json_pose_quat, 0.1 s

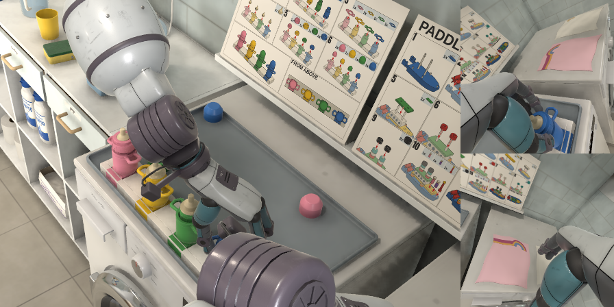R 770 -378 304, 1 0 -100, 100 0 1, 119, tips 21 -14 152, 30 130 154, 6 130 154. L 750 -20 117, 1 0 -100, -93 37 -1, 43, tips 31 -26 153, 34 -91 154, 8 -86 153. Camera 532 -653 912, 23 71 -66, 96 -26 6
{"right": {"position": [0.770, -0.378, 0.304], "rotation": [0.002, 0.707, 0.707, 0.002], "gripper": 0.119, "thumb": [0.021, -0.014, 0.152], "index": [0.030, 0.130, 0.154], "middle": [0.006, 0.130, 0.154]}, "left": {"position": [0.750, -0.020, 0.117], "rotation": [0.006, -0.563, 0.826, -0.004], "gripper": 0.043, "thumb": [0.031, -0.026, 0.153], "index": [0.034, -0.091, 0.154], "middle": [0.008, -0.086, 0.153]}}

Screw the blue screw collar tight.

{"right": {"middle": [0.006, 0.130, 0.155]}, "left": {"position": [0.750, -0.021, 0.117], "rotation": [0.006, -0.558, 0.830, -0.003], "thumb": [0.030, -0.026, 0.153], "index": [0.033, -0.091, 0.154], "middle": [0.008, -0.087, 0.154]}}
